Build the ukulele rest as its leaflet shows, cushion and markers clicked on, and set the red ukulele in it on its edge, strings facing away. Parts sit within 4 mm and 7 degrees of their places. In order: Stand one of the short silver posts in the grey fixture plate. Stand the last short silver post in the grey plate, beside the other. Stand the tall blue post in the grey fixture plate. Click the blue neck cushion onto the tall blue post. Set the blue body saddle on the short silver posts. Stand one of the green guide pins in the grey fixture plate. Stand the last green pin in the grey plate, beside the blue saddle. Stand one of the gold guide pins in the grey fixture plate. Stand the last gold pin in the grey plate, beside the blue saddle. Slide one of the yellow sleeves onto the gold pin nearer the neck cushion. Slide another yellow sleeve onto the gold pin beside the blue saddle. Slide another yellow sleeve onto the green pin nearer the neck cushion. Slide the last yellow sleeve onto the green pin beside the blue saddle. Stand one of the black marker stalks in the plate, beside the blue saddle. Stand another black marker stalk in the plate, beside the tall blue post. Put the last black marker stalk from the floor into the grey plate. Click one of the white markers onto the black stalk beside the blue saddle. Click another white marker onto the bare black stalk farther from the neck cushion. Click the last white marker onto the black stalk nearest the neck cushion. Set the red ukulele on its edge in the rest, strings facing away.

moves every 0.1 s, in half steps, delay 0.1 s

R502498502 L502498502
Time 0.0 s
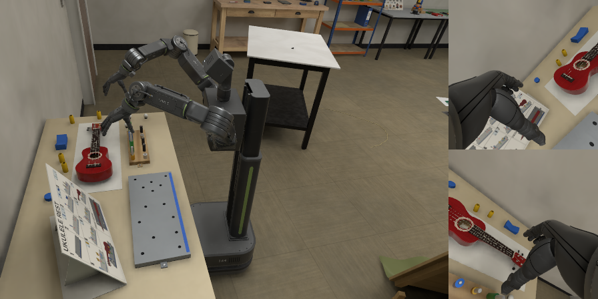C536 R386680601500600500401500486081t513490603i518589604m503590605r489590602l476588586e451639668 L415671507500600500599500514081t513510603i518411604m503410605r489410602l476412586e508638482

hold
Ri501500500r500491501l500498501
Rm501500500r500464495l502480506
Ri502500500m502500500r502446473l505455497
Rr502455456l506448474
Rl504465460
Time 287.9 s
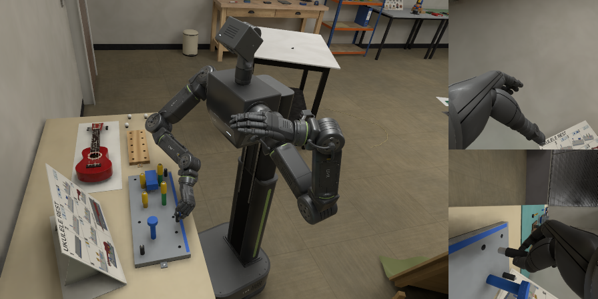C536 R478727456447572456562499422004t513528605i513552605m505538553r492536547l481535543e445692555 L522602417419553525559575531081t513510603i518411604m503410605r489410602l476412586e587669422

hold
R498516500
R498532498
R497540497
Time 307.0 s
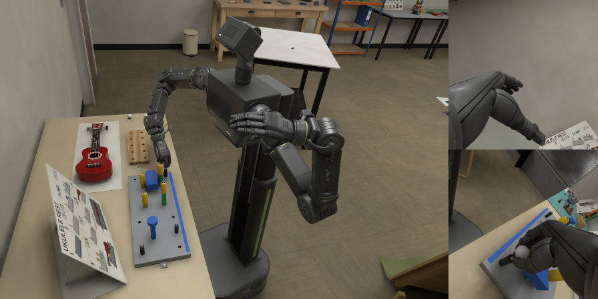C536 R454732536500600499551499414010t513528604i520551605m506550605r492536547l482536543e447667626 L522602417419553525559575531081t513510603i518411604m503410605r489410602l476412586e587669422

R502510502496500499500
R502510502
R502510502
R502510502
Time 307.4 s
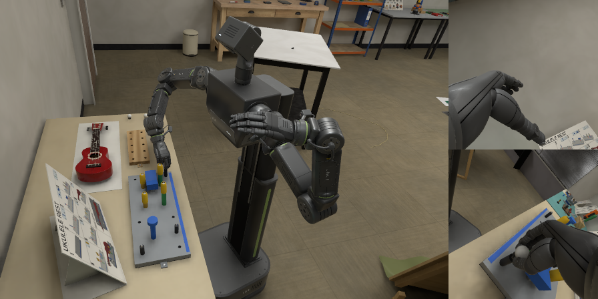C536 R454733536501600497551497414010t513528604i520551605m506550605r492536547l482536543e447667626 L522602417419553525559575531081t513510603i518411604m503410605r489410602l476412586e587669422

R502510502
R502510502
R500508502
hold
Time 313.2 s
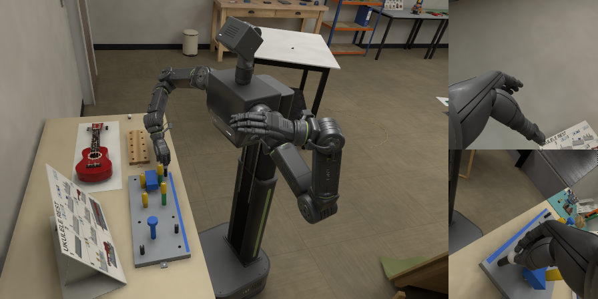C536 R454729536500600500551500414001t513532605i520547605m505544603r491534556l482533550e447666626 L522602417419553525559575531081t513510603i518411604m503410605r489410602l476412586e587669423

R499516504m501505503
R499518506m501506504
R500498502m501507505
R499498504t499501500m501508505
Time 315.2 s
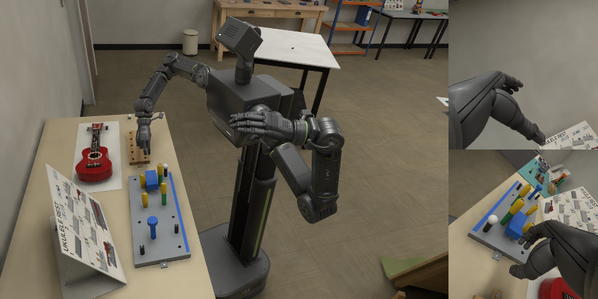C536 R430721550501600500510500400038t512514605i520565605m505565606r491534556l482533550e451649635 L522602417419553525559575531081t513510603i518411604m503410605r489410602l476412586e587669422

R428496558500546500500
R432498559500546500500
R434498561502546500500
R438500562502546502500
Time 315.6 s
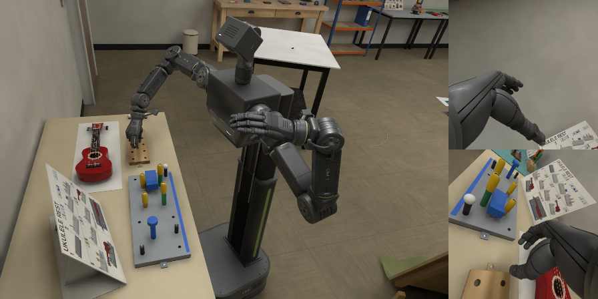C536 R417721560501600500482500402038t512514605i520565605m505565606r491534556l482533550e453643638 L522602417419553525559575531081t513510603i518411604m503410605r489410602l476412586e587669422

R440500563502544502500
R443500564500544502500
R445500566500546500500
R447502568500546500500
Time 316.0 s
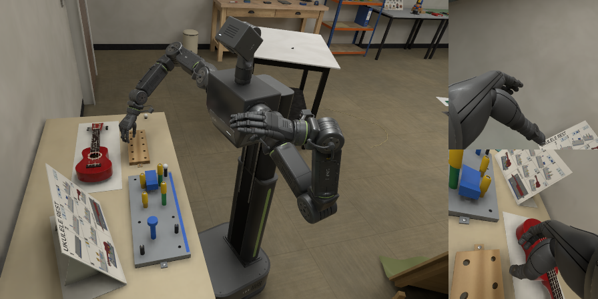C536 R406721571500600500455500411038t512514605i520565605m505565606r491534556l482533550e455638639 L522602417419553525559575531081t513510603i518411604m503410605r489410602l476412586e587669422

R448502569500546500500
R452502570502546502500
R456502572502546502500
R458504573502544502500
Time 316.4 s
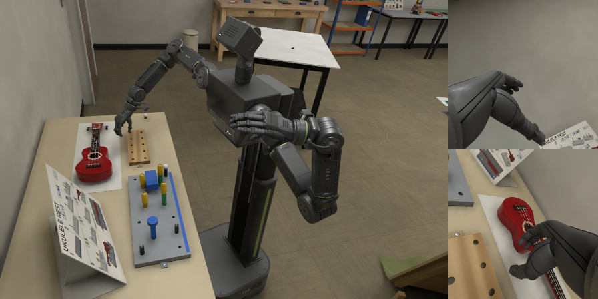C536 R397722582501600500432500427038t512514605i520565605m505565606r491534556l482533550e457635640 L522602417419553525559575531081t513510603i518411604m503410605r489410602l476412586e587669422

R459504575500544500500
R461504576500546500500
R465506578500546500500
R469506579502546502500
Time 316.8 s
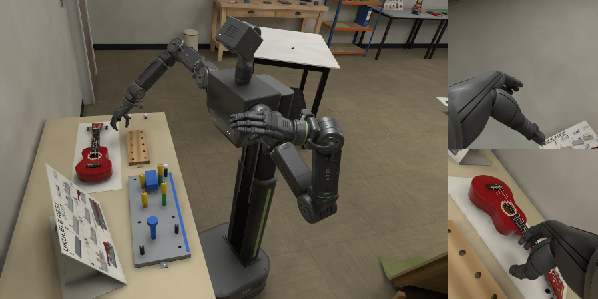C536 R389723595501600499414500448038t512514605i520565605m505565606r491534556l482533550e457633640 L522602417419553525559575531081t513510603i518411604m503410605r489410602l476412586e587669422

R471506580502546502500
R473506580502546500500
R474506582502546500500
R476508583502546500500
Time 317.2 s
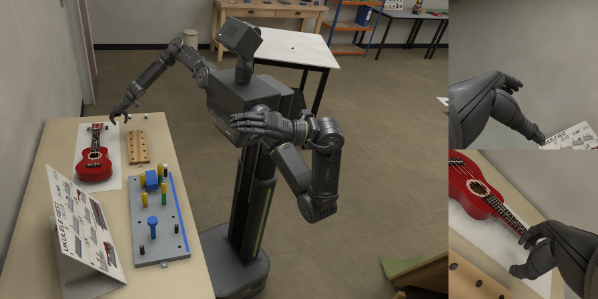C536 R384724609500600500403500474038t512514605i520565605m505565606r491534556l482533550e458633641 L522602417419553525559575531081t513510603i518411604m503410605r489410602l476412586e587669422

R480508586500546500500
R484510586500546500500
R486510587502546500500
R489512588502546500500
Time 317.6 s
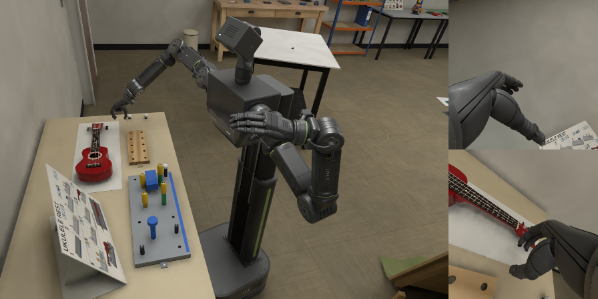C536 R380726624501600499400501502038t512514605i520565605m505565606r491534556l482533550e458634641 L522602417419553525559575531081t513510603i518411604m503410605r489410602l476412586e587669422

R491514590502546500500
R494514593502546500500
R496516593502546500500
R498520596502546500500
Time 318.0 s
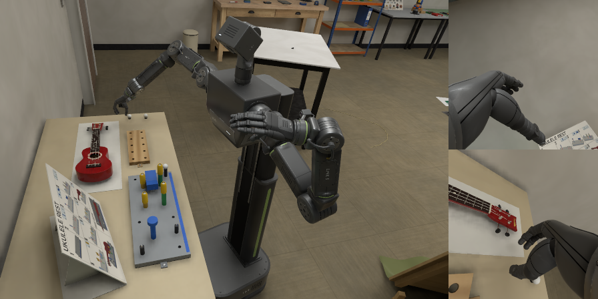C536 R378728640500600500405501530038t512514605i520565605m505565606r491534556l482533550e458636640 L522602417419553525559575531081t513510603i518411604m503410605r489410602l476412586e587669422

R502522595500544500500
R504526595502544500500
R505530591502542500500
R507534581502538500500
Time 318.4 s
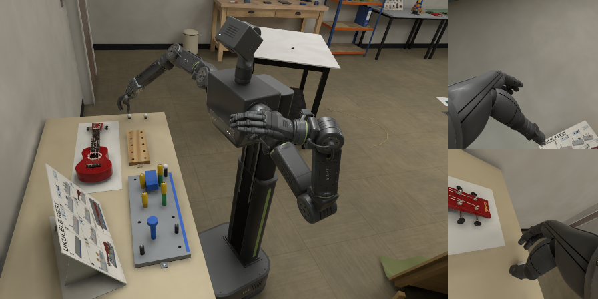C536 R378733657500600500416501555038t512514605i520565605m505565606r491534556l482533550e456641639 L522602417419553525559575531081t513510603i518411604m503410605r489410602l476412586e587669422

R508536567502530500500
R506534546502522500500
R504530528
R503518513500506500500
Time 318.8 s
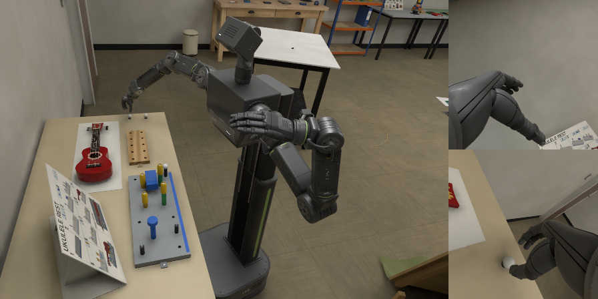C536 R379739668500600500427500568038t512514605i520565605m505565606r491534556l482533550e454648637 L522602417419553525559575531081t513510603i518411604m503410605r489410602l476412586e587669422

R503508505
hold
hold
R502502500
R505514497
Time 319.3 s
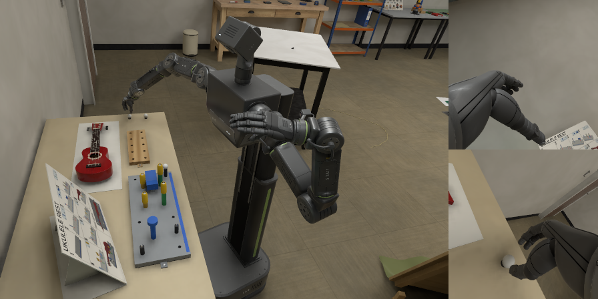C536 R379741669500600500428500570038t512514605i520565605m505565606r491534556l482533550e453651636 L522602417419553525559575531081t513510603i518411604m503410605r489410602l476412586e587669422

R507526495
R507540495
R506544499
R504538501
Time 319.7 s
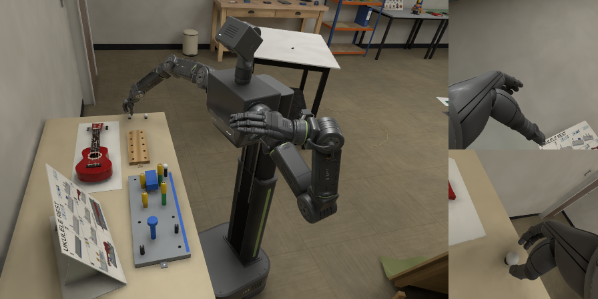C536 R380745669500600500428500569038t512514605i520565605m505565606r491534556l482533550e452654635 L522602417419553525559575531081t513510603i518411604m503410605r489410602l476412586e587669422

R502528500502500502500
R502516500
R502506500
hold
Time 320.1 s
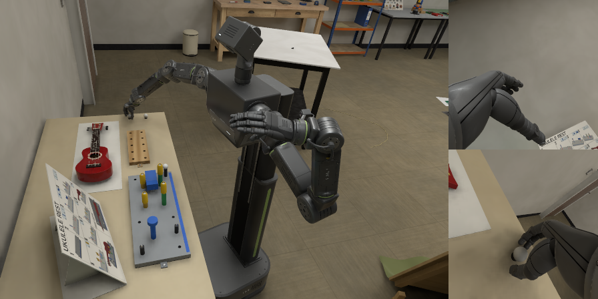C536 R380751669500600500428500569038t512514605i520565605m505565606r491534556l482533550e451659633 L522602417419553525559575531081t513510603i518411604m503410605r489410602l476412586e587669422

hold
Rt501504500i500497500m500496500
Rt501507500i500495500m500494500
Ri500495500
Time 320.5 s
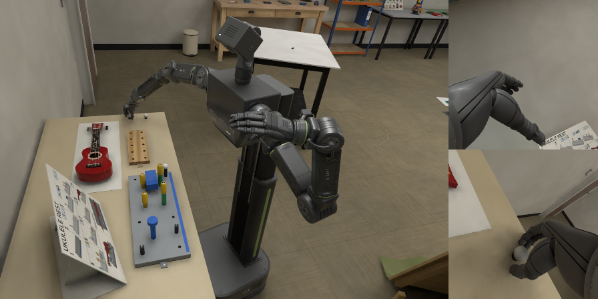C536 R380751669500600500428499569035t512516605i520564605m505563606r491534556l482533550e451659633 L522602417419553525559575531081t513510603i518411604m503410605r489410602l476412586e587669422

Rt500505500i500494500m500494500
Rt500505500i500494500m500494500
Ri500494500m500494500
Rt500504500i500494500m500494500
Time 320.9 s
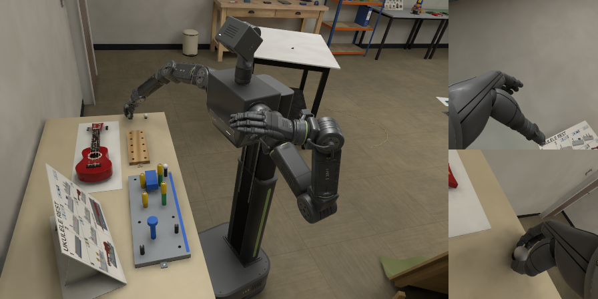C536 R380751669500600500428499569021t513523605i520557606m505556606r491534556l482533550e451659633 L522602417419553525559575531081t513510603i518411604m503410605r489410602l476412586e587669422

Rt500504500i500494500m500494500
Rt500505500i500494500m500494500
Rt500500499i499499499m500494499
Rt500505499i499497499m500497499r500500499
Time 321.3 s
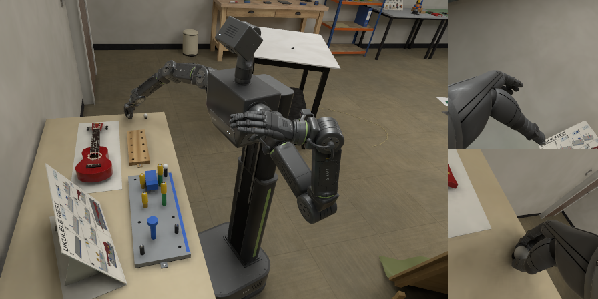C536 R380751669500600500428499569014t513525605i521552606m505550606r491534556l482533550e451659633 L522602417419553525559575531081t513510603i518411604m503410605r489410602l476412586e587669422

Rt501514496i499494498m500495497r500500498l500500499
Rt502521493i499491497m500493496l500500498
Rt502521492i498490496m500491495r500500497l501500498
R502496498t502519493i498489496m500490495l501500498
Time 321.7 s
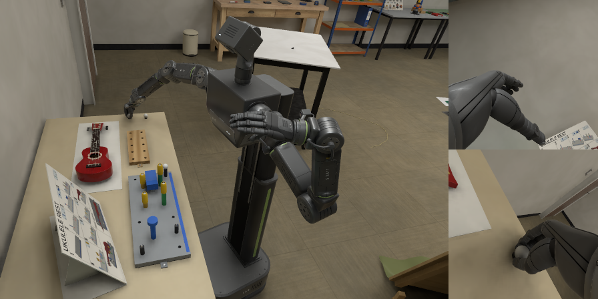C536 R380751669500600500428499569010t513528604i521551605m505549606r491534554l482533549e451659633 L522602417419553525559575531081t513510603i518411604m503410605r489410602l476412586e587669422

R501478494500498500500r500500498l501500498
R501458486500496500500r500500498
R501440457500488500500r500500498l500500498
R502436425500478500500
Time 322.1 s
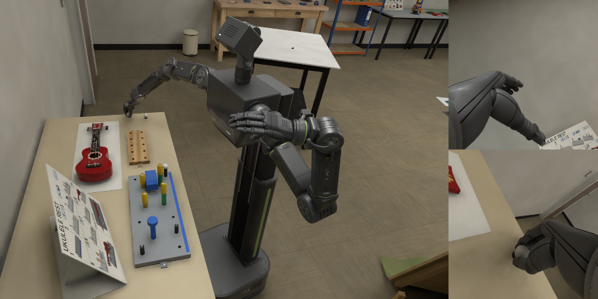C536 R380747667500600501427499568009t513528604i521550605m506549605r492534552l482533546e452656635 L522602417419553525559575531081t513510603i518411604m503410605r489410602l476412586e587669422

R504438395500470500500r500500498l500500498
R506446378498464500500
R508454369498462500500
R510462367498460500500r500501498l500501499
